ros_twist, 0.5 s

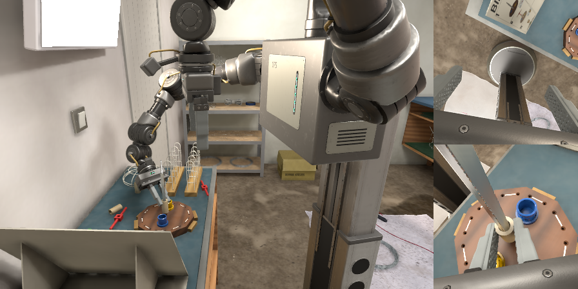R 473 -204 923, -38 62 -68, 85 52 0, 21. L 380 160 1285, 0 0 -100, 0 -100 0, 110. Base. Camera 441 682 1451, -17 -92 -34, -98 19 -1

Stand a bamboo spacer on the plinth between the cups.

right_twist: {linear: {x: -0.001, y: 0.001, z: -0.027}, angular: {x: 0.00, y: 0.00, z: 0.00}}
right_gripper: {position: 0.000}
left_twist: {linear: {x: 0.000, y: 0.000, z: 0.000}, angular: {x: 0.00, y: 0.00, z: 0.00}}
left_gripper: {position: 0.110}
cmd_vel: {linear: {x: 0.000, y: 0.000}, angular: {z: 0.000}}
